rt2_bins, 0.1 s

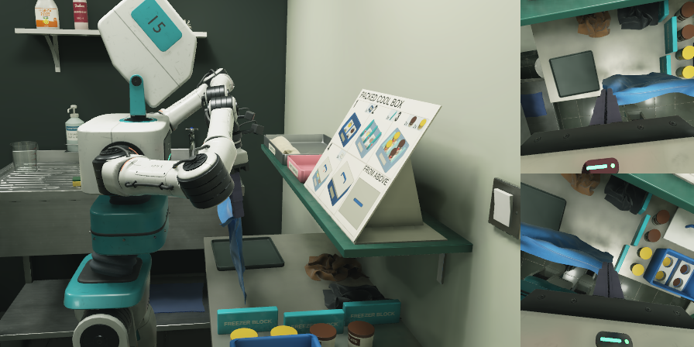R 329 -181 288, 14 4 -99, 27 -96 0, 1. L 321 41 297, 15 0 -99, 4 -100 0, 2. Base. Camera 259 -1348 673, 10 97 -24, 99 -10 1

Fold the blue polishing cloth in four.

0 125 129 122 126 132 126 255 124 129 123 128 131 128 255 128 128 128
